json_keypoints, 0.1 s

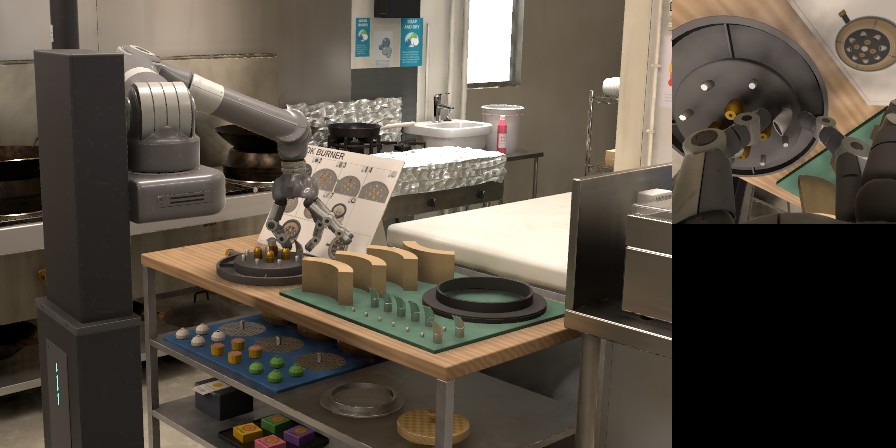R 539 262 72, 5 -3 -100, 73 -68 6, 31, tips 0 -28 175, 30 121 160, 0 26 178, -30 124 157. Camera -743 -1751 632, 56 80 -21, 82 -57 1
{"arm": {"points": [533.5, 266.1, 192.1, 520.4, 279.2, 70.8, 557.7, 244.5, 73.8], "thumb": [0.0, -28.0, 175.4], "index": [30.3, 120.9, 160.4], "middle": [0.0, 26.3, 177.9], "ring": [-30.3, 124.4, 157.0]}}

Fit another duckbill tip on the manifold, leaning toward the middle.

{"arm": {"points": [533.5, 253.9, 226.7, 519.2, 266.3, 105.4, 557.9, 233.3, 108.2], "thumb": [0.0, -28.2, 175.3], "index": [30.3, 125.1, 156.4], "middle": [0.0, 25.7, 177.9], "ring": [-30.3, 124.7, 156.7]}}
